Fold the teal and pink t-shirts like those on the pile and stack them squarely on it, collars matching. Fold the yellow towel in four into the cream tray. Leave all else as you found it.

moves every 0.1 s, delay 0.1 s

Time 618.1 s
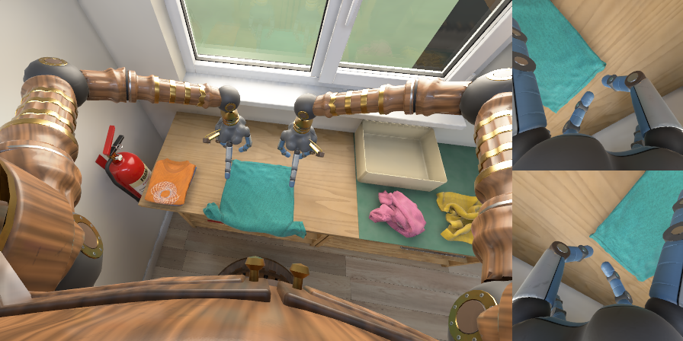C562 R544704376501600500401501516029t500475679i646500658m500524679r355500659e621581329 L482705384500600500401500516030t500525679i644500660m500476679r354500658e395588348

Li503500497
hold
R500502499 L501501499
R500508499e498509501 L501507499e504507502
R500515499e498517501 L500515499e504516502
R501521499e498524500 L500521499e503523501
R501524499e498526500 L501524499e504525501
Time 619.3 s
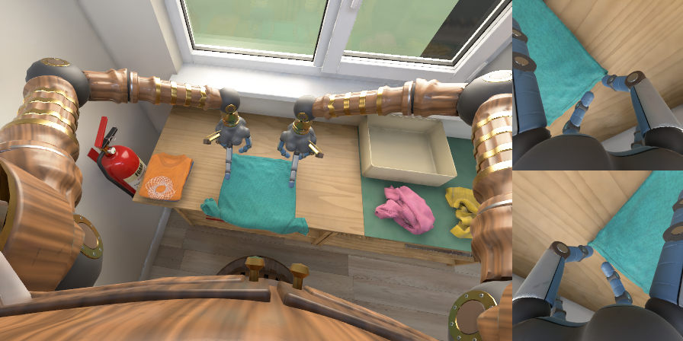C562 R544706376500600500401501516029t500475679i646500658m500524679r355500659e621583329 L482706384500600500401500516030t500525679i644500660m500476679r354500657e396590348

R501510499e500515501 L501510500e502515502
R501503499e500507501 Le502509501
Re498502501
hold
hold
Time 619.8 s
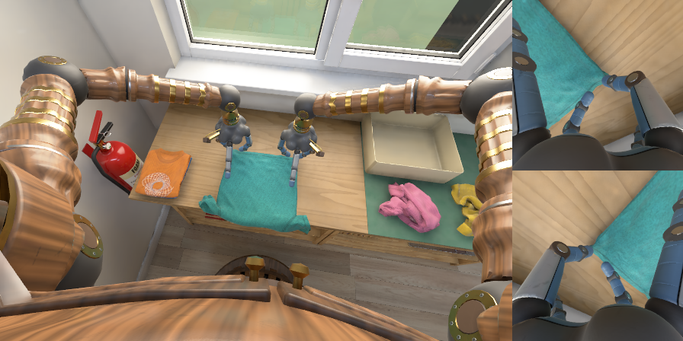C562 R544704376500600500401500516029t500475679i646500658m500524679r355500659e621580329 L482704385500600500401500516030t500525679i644500660m500476679r354500657e395588348

hold
R500505497 L499504498
R501510496 L497509497500501501500
R501511496500500501500 L497512498
R501511497 L499512498
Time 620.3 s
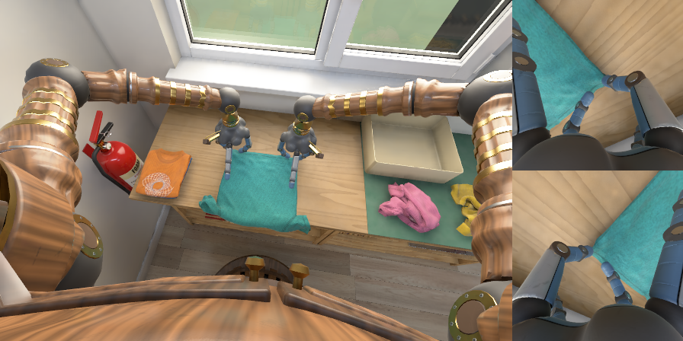C562 R545708375500600500401500516029t500475679i646500658m500524679r355500659e621583329 L481707384499600500401499517030t500525679i644500660m500475679r354500657e396590347

R501511498 L500512498
R500511499 L501511498
L500506499
R500501499 L500501499500500500500
R501501499m500502501
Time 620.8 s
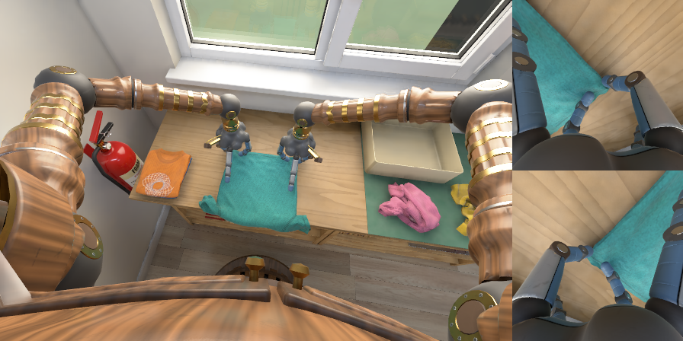C562 R544712375499600500401500516028t500475679i646500658m500523678r355500659e620586328 L481712384500600500401500517029t500525679i644500660m500476678r354500657e396593347

hold
Rt500503500m501499501r499500499 Lt500497500i502500498m500500501
R500501499t500505500m501497501 L501501499t500495500m500503501
R499501500t500505500m500497501 L502501498t500495500
R498501500t500505500m500496501 L502501498t500495500m500503501
